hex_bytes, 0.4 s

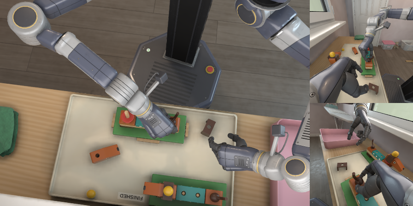R 56 927 215, 33 92 20, 53 0 -85, 12, tips 15 28 124, 15 64 125, 7 45 63, -10 42 56, -22 42 51. L 200 863 153, -11 80 58, 98 0 18, 25, tips 15 -19 124, 15 -75 126, 6 -43 74, -10 -40 66, -21 -39 60. Base. Camera 1053, 0 96 29, 100 0 0

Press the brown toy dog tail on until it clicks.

8007ED7FA6A07F3B3BFFF800800800800800800800800800800800800800800800800800800800800800BD4800800800800800800800800800800800800800800800800800800
